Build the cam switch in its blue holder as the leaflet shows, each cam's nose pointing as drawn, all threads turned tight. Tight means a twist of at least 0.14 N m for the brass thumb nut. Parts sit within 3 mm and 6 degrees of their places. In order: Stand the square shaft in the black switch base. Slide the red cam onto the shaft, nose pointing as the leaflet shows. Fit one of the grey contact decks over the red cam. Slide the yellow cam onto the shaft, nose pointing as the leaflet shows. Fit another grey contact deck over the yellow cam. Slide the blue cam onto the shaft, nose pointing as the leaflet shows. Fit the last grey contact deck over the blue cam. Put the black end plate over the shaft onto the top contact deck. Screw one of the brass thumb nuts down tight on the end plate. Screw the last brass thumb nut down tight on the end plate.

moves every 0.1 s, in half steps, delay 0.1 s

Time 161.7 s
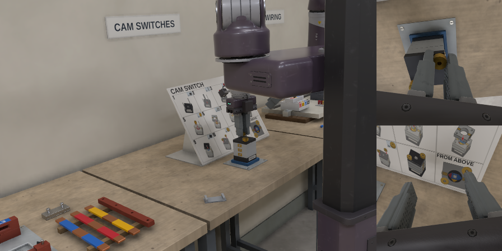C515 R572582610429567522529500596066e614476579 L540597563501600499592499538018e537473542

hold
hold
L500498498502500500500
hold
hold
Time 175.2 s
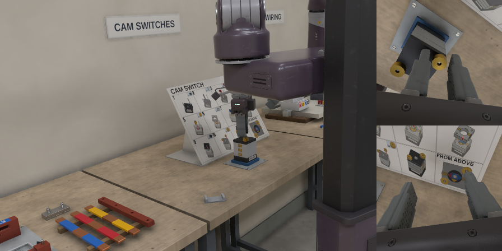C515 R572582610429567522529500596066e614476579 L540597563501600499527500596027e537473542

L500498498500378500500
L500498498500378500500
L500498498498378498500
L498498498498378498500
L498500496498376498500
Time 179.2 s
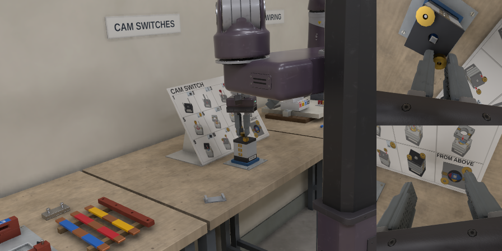C515 R572582610429567522529500596066e614476579 L540598563501600499414502551018e537473543

L500500498504622500500
L498500498502620502500
L498500498502624502500
L500500498502622500500
L500500498502622500500
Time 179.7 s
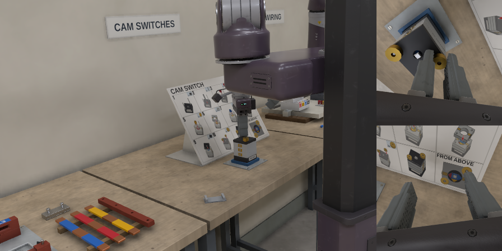C515 R572582610429567522529500596066e614476579 L540598563501600499508501600018e537473542

L500500498504622500500
L500500498504622500500
L500500498502622500500
L500500498502614500500
L498500498502572500500
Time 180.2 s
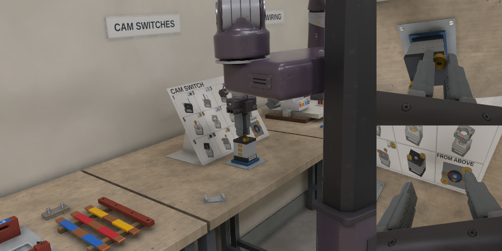C515 R572582610429567522529500596066e614476579 L540598563501600499592499538018e537474541

L500500498502530500500
hold
hold
L500500498500452500510
L500498498500404500509
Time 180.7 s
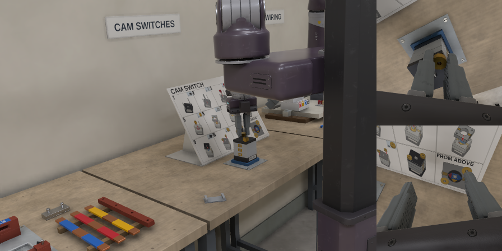C515 R572582610429567522529500596066e614476579 L540598563501600499598499519018e537474541

L500498498500384498500
L498498498500382498500
L498498496498384500500
L500498496498384500500
L500498498500386500500
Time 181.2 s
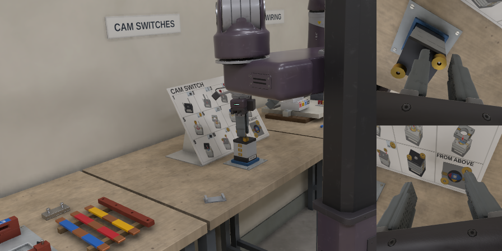C515 R572582610429567522529500596066e614476579 L540597563501600499533500594028e537473542

L500498498500384500500
L500498498498386498500
L500498496498384498500
L498498496498384500500
L498498496498384500500
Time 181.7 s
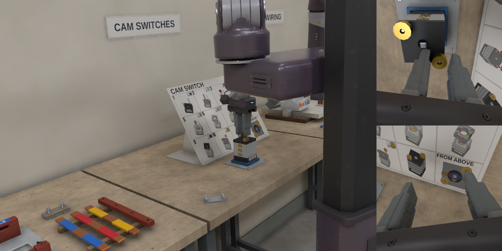C515 R572582610429567522529500596066e614476579 L540597563501600499435501576027e537473543

L500498498500384500500
L500500498500384500500
L500500498500384498500
L500498498500384498500
L498496498498384500500
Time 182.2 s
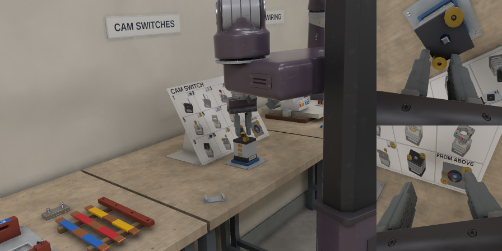C515 R572582610429567522529500596066e614476579 L540598563501600500402501481027e537473543

L498498498498386500500
L500498498500384500500
L500498496500386498500e500500508
L500498496500384498500
L498498498500382500500
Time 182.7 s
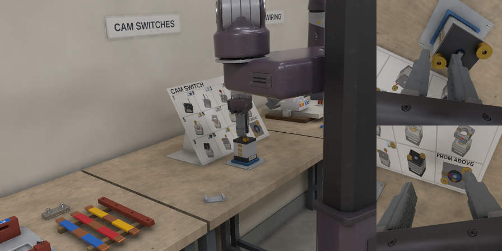C515 R572582610429567522529500596066e614476579 L540597563501600500467500406027e538472545

L500500496498384500500
L500498498500386498500
L500498498500384498500
L498498498498390500473
L500498496498430500500
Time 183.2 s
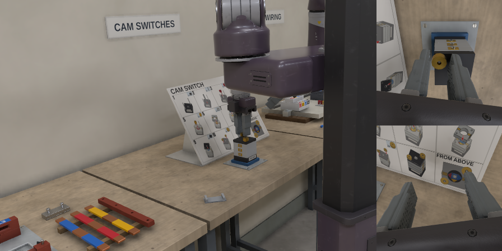C515 R572582610429567522529500596066e614476580 L540597563501600500566499425027e538472546

L500498496500474500500
hold
L500498498500508500500
L500498498502546500500
L500498498502588500500
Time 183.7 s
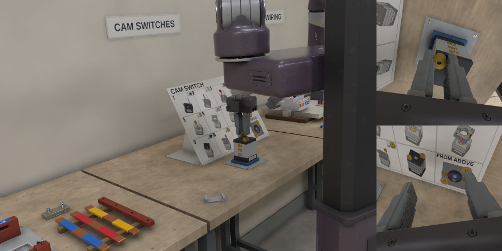C515 R572582610429567522529500596066e614476580 L540597563501600499577499436018e538471547

L498498498502610500500
L498498498502612500500
L500498498502612500500
L500498498502612502500
L500498498502614502500
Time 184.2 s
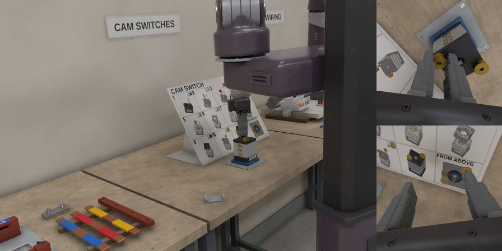C515 R572582610429567522529500596066e614476580 L540597563501600500490500401018e537472545

L500498498502614500500
L500498498502612500500
L500498498502612500500
L500498498500612500500
L500498498502614500500
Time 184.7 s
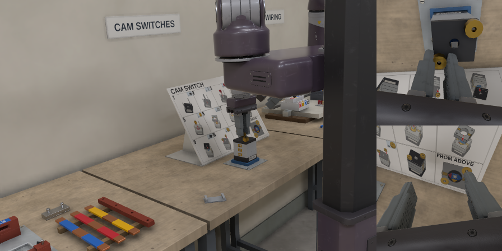C515 R572582610429567522529500596066e614476580 L540597563501600500410501457018e538472544

L500498498502614500500
L500498498502614502500
L500498498502612502500
L500498498502612500500
L498498498502614500500
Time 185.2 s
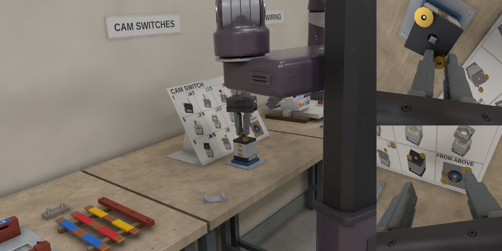C515 R572582610429567522529500596066e614476580 L540597563501600499416501555018e538472543

L498498498502614500500
L500498498502614500500
L498500498502614500500
L498500498502614502500
L498500498502606502500
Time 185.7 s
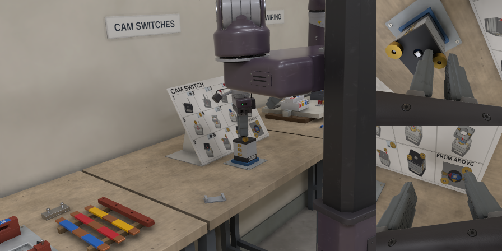C515 R572582610429567522529500596066e614476580 L540597563501600499503501600019e537473543

L500498498502568500500
hold
hold
hold
L500498498500548500500
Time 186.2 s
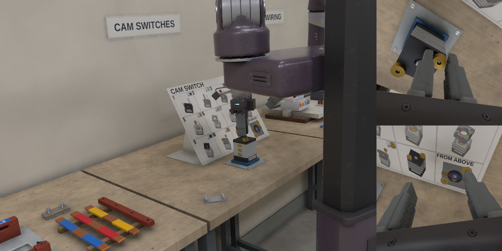C515 R572582610429567522529500596066e614476580 L540597563501600500542500591019e537473542

L500498498502586500500
L500498498502568500500
L498498498502526500500
hold
hold
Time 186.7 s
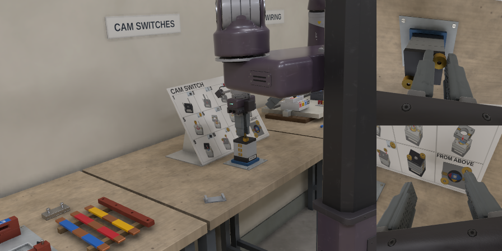C515 R572582610429567522529500596066e614476580 L540597563501600500576499565018e537473542

L500498498500518500500
L500498498500536500500
L500498498500528500500
L500498498502512500500
hold
